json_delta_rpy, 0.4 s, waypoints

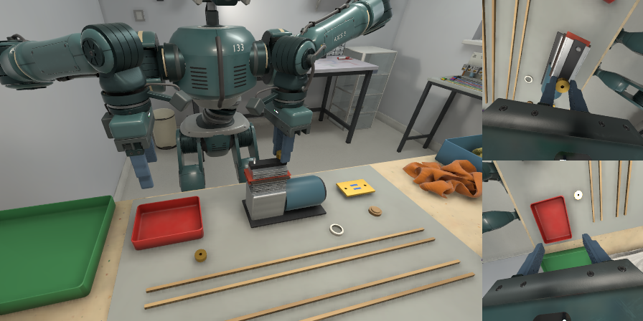R 481 -196 1019, 0 1 -100, 100 -1 0, 74. L 452 89 994, 0 0 -100, -99 -16 0, 24. Base. Camera 869 -106 1279, -81 19 -56, 23 97 0

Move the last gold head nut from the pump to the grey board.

{"right": {"position": {"x": 0.0, "y": 0.2, "z": -0.1}}, "left": {"position": {"x": 1.4, "y": 1.5, "z": 1.5}, "rotation": {"roll": 0.3, "pitch": -0.2, "yaw": -48.9}, "grip": 0.36}, "base": {"forward": -0.1, "left": 0.0, "turn_left": 0.0}}
